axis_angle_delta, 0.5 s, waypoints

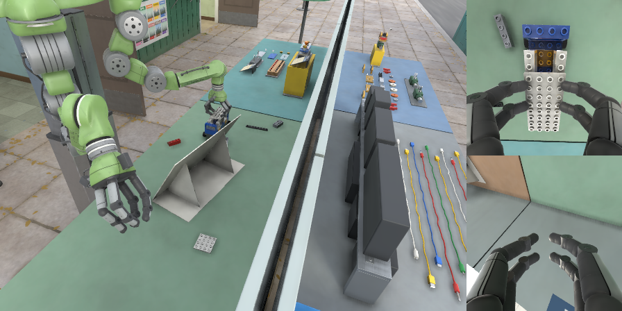R 558 -504 392, 63 -39 -67, 5 88 -47, 16, tips 18 -16 147, 18 16 147, -18 16 146, -18 -16 146. L 348 453 101, 1 1 -100, -100 -1 -1, 46, tips 19 31 134, 18 -31 133, -18 -32 133, -18 32 133. Base. Camera 874 -809 880, -25 75 -61, 94 35 5

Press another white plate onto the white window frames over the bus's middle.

right position: 0.0 -0.1 0.0; gripper: 1.6; thumb: 0.0 0.0 0.0; index: 0.0 0.0 0.0; middle: 0.0 0.1 0.0; ring: 0.0 0.0 0.0
left position: -0.1 -0.1 -1.8; rotation: 0.97 -0.21 -0.07 0.7; gripper: 3.1; thumb: 0.0 -0.9 -0.2; index: 0.0 1.6 -0.7; middle: 0.0 1.8 -0.7; ring: 0.0 -1.8 -0.7
base: 0.0 0.0 0.0
